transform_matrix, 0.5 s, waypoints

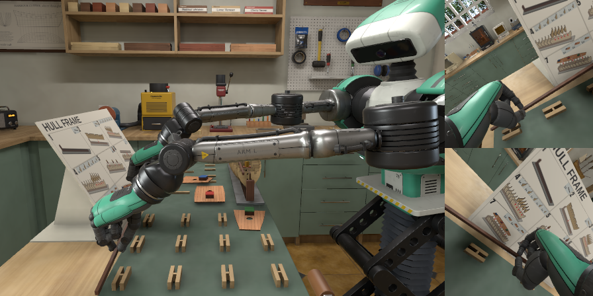R 729 4 74, 4 -17 -98, 100 -5 5, 0, tips 17 37 106, 19 54 108, 7 46 63, -10 43 56, -22 42 51. L 742 259 51, 9 -17 -98, -99 4 -10, 0, tips 15 -39 124, 16 -56 125, 6 -44 64, -10 -41 57, -21 -41 52. Base. Camera 597 786 335, -9 -98 -19, -100 9 1
right matrix: 0.061 0.997 0.042 0.729 0.984 -0.053 -0.171 0.004 -0.168 0.052 -0.984 0.074; gripper: 0.000; thumb: 0.017 0.037 0.106; index: 0.019 0.054 0.108; middle: 0.007 0.046 0.063; ring: -0.010 0.043 0.056; little: -0.022 0.042 0.051
left matrix: -0.054 -0.994 0.094 0.742 -0.985 0.037 -0.171 0.259 0.166 -0.101 -0.981 0.051; gripper: 0.000; thumb: 0.015 -0.039 0.124; index: 0.016 -0.056 0.125; middle: 0.006 -0.044 0.064; ring: -0.010 -0.041 0.057; little: -0.021 -0.041 0.052
base: 0.000 0.000 0.000

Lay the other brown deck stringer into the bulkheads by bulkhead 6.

right matrix: 0.062 0.997 0.048 0.708 0.985 -0.053 -0.165 -0.024 -0.162 0.057 -0.985 0.092; thumb: 0.018 0.042 0.104; index: 0.020 0.049 0.105; middle: 0.007 0.045 0.063
left matrix: -0.053 -0.994 0.093 0.720 -0.987 0.038 -0.158 0.232 0.154 -0.100 -0.983 0.071; thumb: 0.016 -0.048 0.121; index: 0.018 -0.047 0.122; middle: 0.006 -0.045 0.062; ring: -0.010 -0.044 0.055; little: -0.021 -0.042 0.051
